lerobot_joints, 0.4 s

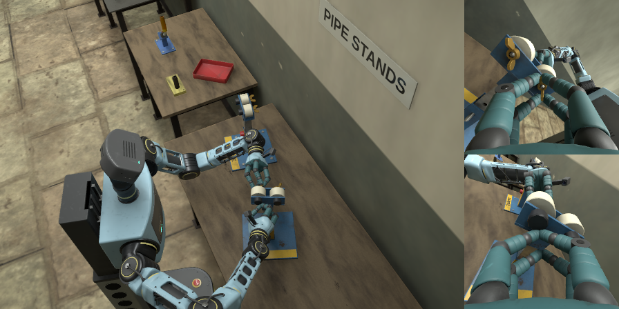R joints 114 49 -129 116 32 13 116, 489 -1 1040, 29 90 -32, 85 -9 52, 0, tips 18 -7 126, 19 2 124, -19 5 126, -19 -5 125. L joints 27 17 -2 89 -71 93 -102, 483 94 1061, -10 -99 0, -61 7 79, 0, tips 19 6 131, 19 -8 131, -19 -5 129, -19 8 130. Torso joints 687. Base. Camera 375 -831 2375, 2 64 -77, 99 -13 -8
{"right_j1.pos": 113.7, "right_j2.pos": 49.1, "right_j3.pos": -128.8, "right_j4.pos": 115.8, "right_j5.pos": 32.4, "right_j6.pos": 12.7, "right_j7.pos": 115.5, "right_grip.pos": 0, "right_thumb_x.pos": 17.8, "right_thumb_y.pos": -7.4, "right_thumb_z.pos": 126.4, "right_index_x.pos": 18.6, "right_index_y.pos": 2.2, "right_index_z.pos": 124.5, "right_middle_x.pos": -18.6, "right_middle_y.pos": 4.9, "right_middle_z.pos": 125.5, "right_ring_x.pos": -18.6, "right_ring_y.pos": -4.7, "right_ring_z.pos": 125.5, "left_j1.pos": 27.2, "left_j2.pos": 16.8, "left_j3.pos": -2.3, "left_j4.pos": 89.5, "left_j5.pos": -70.5, "left_j6.pos": 93.2, "left_j7.pos": -102.0, "left_grip.pos": 0, "left_thumb_x.pos": 18.7, "left_thumb_y.pos": 5.5, "left_thumb_z.pos": 130.7, "left_index_x.pos": 18.6, "left_index_y.pos": -7.8, "left_index_z.pos": 131.2, "left_middle_x.pos": -18.6, "left_middle_y.pos": -5.4, "left_middle_z.pos": 129.2, "left_ring_x.pos": -18.6, "left_ring_y.pos": 7.9, "left_ring_z.pos": 129.6, "t1.pos": 686.9, "forward.pos": 0.0, "left.pos": 0.0, "turn_left.pos": 0.0}

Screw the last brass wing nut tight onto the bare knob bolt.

{"right_j1.pos": 114.4, "right_j2.pos": 49.4, "right_j3.pos": -128.8, "right_j4.pos": 116.4, "right_j5.pos": 32.3, "right_j6.pos": 13.6, "right_j7.pos": 115.7, "right_grip.pos": 0, "right_thumb_x.pos": 18.1, "right_thumb_y.pos": -10.9, "right_thumb_z.pos": 130.5, "right_index_x.pos": 18.6, "right_index_y.pos": 14.6, "right_index_z.pos": 130.9, "right_middle_x.pos": -18.6, "right_middle_y.pos": 10.6, "right_middle_z.pos": 130.9, "right_ring_x.pos": -18.6, "right_ring_y.pos": -10.9, "right_ring_z.pos": 130.8, "left_j1.pos": 27.0, "left_j2.pos": 15.1, "left_j3.pos": -1.4, "left_j4.pos": 89.5, "left_j5.pos": -72.7, "left_j6.pos": 94.0, "left_j7.pos": -114.7, "left_grip.pos": 0, "left_thumb_x.pos": 18.7, "left_thumb_y.pos": -22.5, "left_thumb_z.pos": 110.7, "left_index_x.pos": 18.6, "left_index_y.pos": 33.1, "left_index_z.pos": 96.2, "left_middle_x.pos": -18.6, "left_middle_y.pos": 30.5, "left_middle_z.pos": 99.2, "left_ring_x.pos": -18.6, "left_ring_y.pos": -30.2, "left_ring_z.pos": 99.4, "t1.pos": 687.2, "forward.pos": 0.0, "left.pos": -0.1, "turn_left.pos": 0.0}
